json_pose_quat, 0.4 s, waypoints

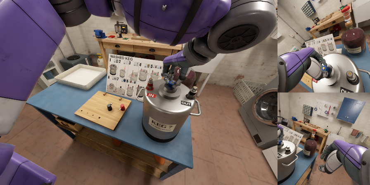R 435 -314 392, 17 32 -93, 97 10 21, 20, tips 15 29 125, 24 64 125, 6 64 125, -10 40 66. L 482 -5 311, 0 0 -100, -78 -63 0, 14, tips 15 -35 124, 24 -65 125, 6 -63 125, -10 -41 63. Base. Head 18 43. Camera 176 27 522, 70 23 -68, 32 -95 0
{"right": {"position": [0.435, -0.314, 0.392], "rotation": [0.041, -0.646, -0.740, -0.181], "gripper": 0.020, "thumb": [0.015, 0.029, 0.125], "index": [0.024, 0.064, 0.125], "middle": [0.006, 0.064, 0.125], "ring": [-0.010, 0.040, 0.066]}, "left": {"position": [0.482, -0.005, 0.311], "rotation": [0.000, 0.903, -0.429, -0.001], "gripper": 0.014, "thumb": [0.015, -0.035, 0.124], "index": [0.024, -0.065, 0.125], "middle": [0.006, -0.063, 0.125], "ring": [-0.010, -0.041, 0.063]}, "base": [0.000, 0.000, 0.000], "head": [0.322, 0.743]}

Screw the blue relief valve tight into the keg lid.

{"right": {"index": [0.023, 0.065, 0.125]}, "left": {"position": [0.482, -0.005, 0.313], "rotation": [0.001, 0.638, -0.770, 0.000], "gripper": 0.000, "thumb": [0.017, -0.048, 0.119], "index": [0.023, -0.058, 0.123], "middle": [0.006, -0.056, 0.123], "ring": [-0.010, -0.041, 0.058]}, "base": [0.000, 0.000, -0.001]}
